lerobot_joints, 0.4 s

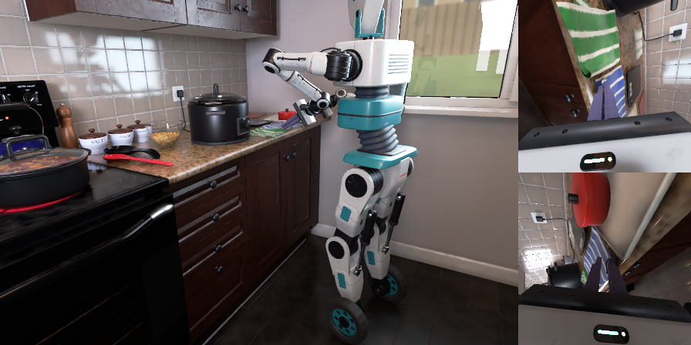R joints 15 37 -16 107 74 -55 -116, 535 -138 937, 51 71 -49, -42 -29 -86, 16. L joints 97 5 -128 121 35 -96 50, 477 70 933, 83 15 -54, 53 10 84, 2. Torso joints 400. Base. Camera -672 1284 1226, 71 -64 -31, -67 -74 -3
{"right_j1.pos": 14.6, "right_j2.pos": 37.2, "right_j3.pos": -15.7, "right_j4.pos": 106.7, "right_j5.pos": 74.0, "right_j6.pos": -55.3, "right_j7.pos": -116.4, "right_grip.pos": 12, "left_j1.pos": 97.5, "left_j2.pos": 4.8, "left_j3.pos": -128.1, "left_j4.pos": 120.7, "left_j5.pos": 34.6, "left_j6.pos": -96.1, "left_j7.pos": 50.2, "left_grip.pos": 2, "t1.pos": 400.5, "forward.pos": 0.0, "left.pos": 0.0, "turn_left.pos": 0.0}

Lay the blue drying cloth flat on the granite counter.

{"right_j1.pos": 14.6, "right_j2.pos": 37.6, "right_j3.pos": -15.6, "right_j4.pos": 107.2, "right_j5.pos": 73.6, "right_j6.pos": -56.0, "right_j7.pos": -115.3, "right_grip.pos": 13, "left_j1.pos": 97.8, "left_j2.pos": 4.7, "left_j3.pos": -127.3, "left_j4.pos": 120.9, "left_j5.pos": 35.5, "left_j6.pos": -96.7, "left_j7.pos": 50.1, "left_grip.pos": 14, "t1.pos": 400.4, "forward.pos": 0.0, "left.pos": 0.0, "turn_left.pos": 0.0}
